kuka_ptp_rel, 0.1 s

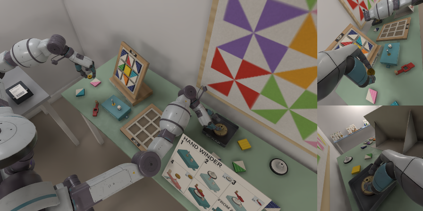R joints 108 8 -53 43 -7 -112 158, 1032 -281 73, 60 -49 -63, -65 -76 -2, 22, tips 23 29 154, 23 85 156, 9 56 79. L joints -1 90 54 121 102 -68 -5, 591 408 187, 1 0 -100, -80 60 0, 12, tips 23 -35 153, 23 -79 155, 9 -56 78. Torso joints 292. Base. Camera 423 -568 1099, 33 48 -81, 80 -60 -2

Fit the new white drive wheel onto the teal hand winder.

R: PTP_REL {A1 1.48, A2 -2.84, A3 4.17, A4 -2.99, A5 -2.64, A6 -0.54, A7 0.84}
R: GRIP(30.3)
R: SET_middle({middle_x 0.0, middle_y 0.3, middle_z 1.4})
L: PTP_REL {A1 -0.02, A2 0.00, A3 -0.02, A4 -0.08, A5 0.04, A6 0.02, A7 -0.08}
L: GRIP(0.0)
